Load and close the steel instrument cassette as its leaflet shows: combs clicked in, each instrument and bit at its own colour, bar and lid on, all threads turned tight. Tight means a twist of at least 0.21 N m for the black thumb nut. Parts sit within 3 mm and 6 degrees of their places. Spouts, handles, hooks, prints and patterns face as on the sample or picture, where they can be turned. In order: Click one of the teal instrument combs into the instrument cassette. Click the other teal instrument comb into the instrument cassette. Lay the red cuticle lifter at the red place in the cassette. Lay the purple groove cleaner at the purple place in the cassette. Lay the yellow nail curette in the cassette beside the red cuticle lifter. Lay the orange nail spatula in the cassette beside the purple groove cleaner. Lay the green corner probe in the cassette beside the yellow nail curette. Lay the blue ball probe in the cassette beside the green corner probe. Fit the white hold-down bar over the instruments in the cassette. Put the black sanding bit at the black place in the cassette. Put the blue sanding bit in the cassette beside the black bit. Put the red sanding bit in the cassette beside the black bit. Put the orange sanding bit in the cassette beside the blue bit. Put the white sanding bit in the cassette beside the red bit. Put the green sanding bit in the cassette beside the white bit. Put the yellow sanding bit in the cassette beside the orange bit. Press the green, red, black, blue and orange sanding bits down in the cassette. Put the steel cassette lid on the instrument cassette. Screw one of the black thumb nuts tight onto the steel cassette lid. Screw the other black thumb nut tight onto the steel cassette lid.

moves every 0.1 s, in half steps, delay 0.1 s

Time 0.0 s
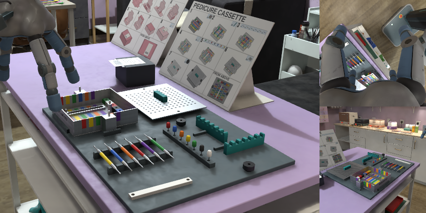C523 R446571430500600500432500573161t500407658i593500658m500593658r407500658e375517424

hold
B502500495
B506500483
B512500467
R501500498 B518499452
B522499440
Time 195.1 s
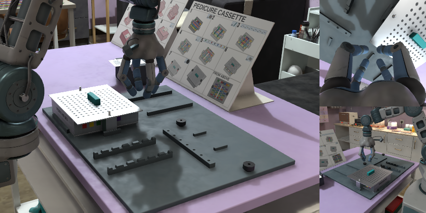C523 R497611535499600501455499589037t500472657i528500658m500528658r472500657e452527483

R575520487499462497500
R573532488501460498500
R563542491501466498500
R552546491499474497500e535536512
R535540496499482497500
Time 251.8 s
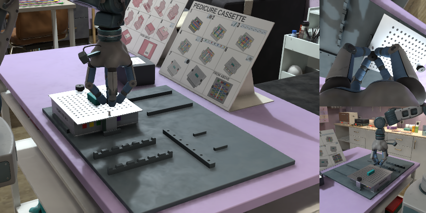C523 R473612520500600500481500598021t500479656i520500656m500519656r480500656e431525466

hold
R498504499
R498508496
R496510495
R494508494
R496508495
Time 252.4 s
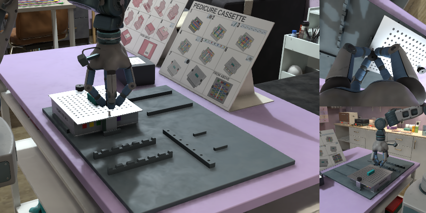C523 R472614519500600500481500598021t500479656i520500656m500519656r480500656e430525465

R498510496
R499512497
R498512499
R500512500
R500512500
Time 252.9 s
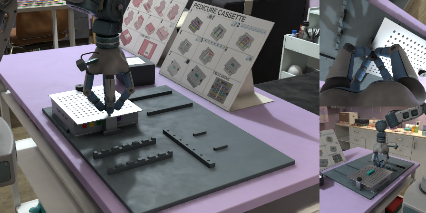C523 R471617519500600500481500598021t500479656i520500656m500519656r480500656e430525466

R500510500
R500508500
hold
hold
R500502500500544500500
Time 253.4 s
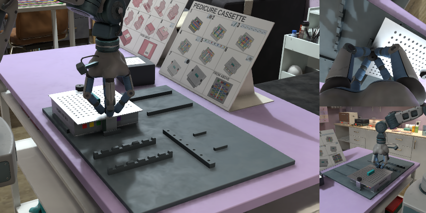C523 R471618519500600500481500598021t500479656i520500656m500519656r480500656e431525466

R500502500500586500500
R502502501500606500500
R502502501500608500500e495508501
R501502498500608500500
R501502498500608500500
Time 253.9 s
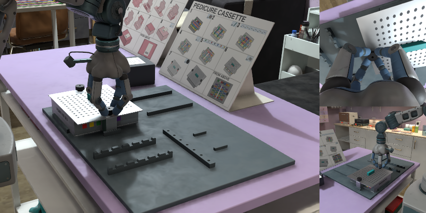C523 R472618519500600500563500577021t500479656i520500656m500520656r480500656e430526466

R501502498502606501500
R501502498502606501500
R501502498500606500500
R501502498500606500500t500507497i484499491
R501502498500606500500
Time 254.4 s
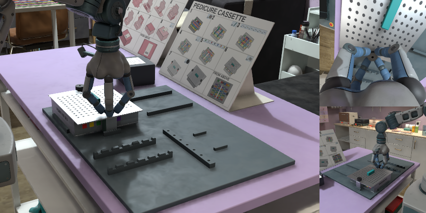C523 R472618519500600500598500482021t500479656i520500656m500520656r480500656e430527466

R499502497500606500500
R499502497500606500500
R498502499500608500500
R498502499500608500500
R498502499500606500500
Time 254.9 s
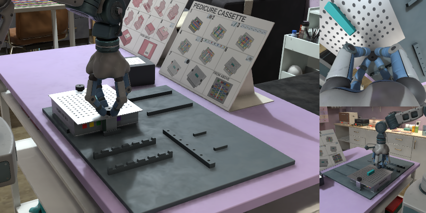C523 R472618519500600500549500413021t500479656i520500656m500520656r480500656e429527466

R498502499500606500500
R498502499500606500500t500505498i488500494m500490495r512500494
R498502499500606500500t500502499i496500498m500497498r504500498
R498502499500598500500t500499500i501500500m500501500r499500500e493508500
R498502499500562500500t500497500i503500500m500503500r497500500
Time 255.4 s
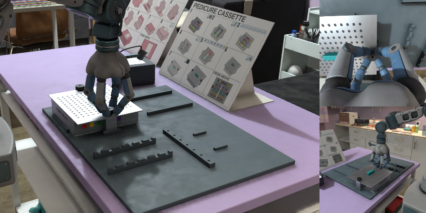C523 R472618519500600500457500410024t500478656i521500656m500521656r479500656e429528466

R498502499500524500500t500496500i504500500m500504500r496500500
Rm500503500
hold
Rt500498501i503500501m500503501r497500501
R500498500500474500500t500498501i503500501m500504501r497500501
R500498500500430500500t500497501i503500501m500504501r497500501
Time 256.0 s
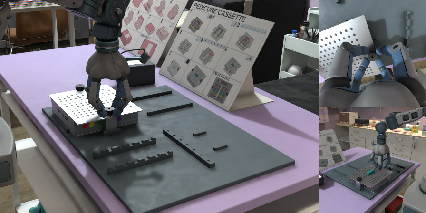C523 R471619518500600500450500414033t500474656i526500657m500525656r474500657e428528466

R502500501500398500500t500498501
R499500502500388500500
R500498500500386500500i501500500r499500500e500498500
R500498500500386500500i501500500
R500500500500386500500
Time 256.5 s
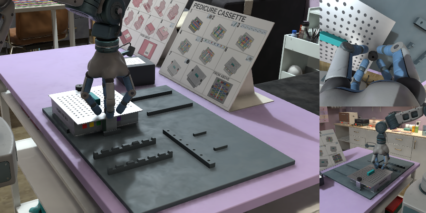C523 R471618518500600500539500408038t500471657i528500657m500528657r472500657e429527466

R502500501500386500500
R500500500500386500500
R500498500500386500500e503498499
R500500500500386500500
R500500500500386500500
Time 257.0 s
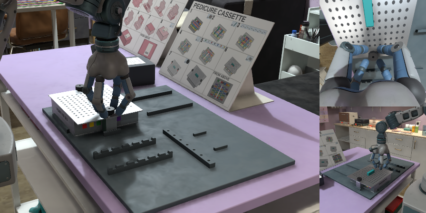C523 R471618518500600500600500498038t500471657i529500657m500528657r471500657e430525466

R500500500500386500500
R500498500500386500500
R500498500498386499500e501500503
R500498500498386499500
R500500500500388500500
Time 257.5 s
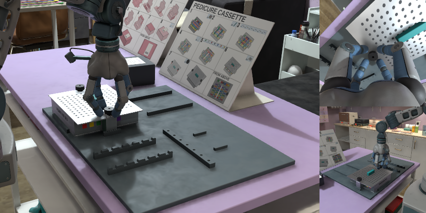C523 R471618518500600500560500580038t500471657i529500657m500528657r471500657e431524466

R502500501500388500500
R500500500500386500500
R499498502500386500500e500500500
R499498502500386500500
R500500500498386499500
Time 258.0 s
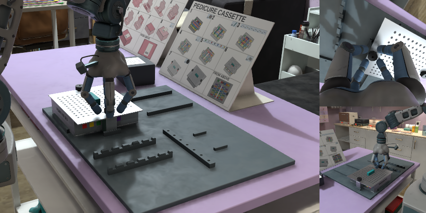C523 R472618519499600500462499593038t500471657i529500657m500528657r471500657e432523466

R500500500498386499500
R500498500500386500500
R500498500500386500500
R500500500501386498500e497500498
R500500500501386498500t500505500i495500500m500496500r504500500
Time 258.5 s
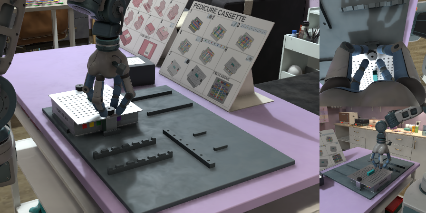C523 R471618519500600500401500514038t500471657i529500657m500528657r471500657e433522466

R498498499500386500500
R502500501500412500500t500505500r504500500
R502500501500456500500t500505500i495500500m500496500r504500500
R500500500500488500500t500505500i495500500m500496500r504500500
Rt500505500i495500500m500496500r504500500
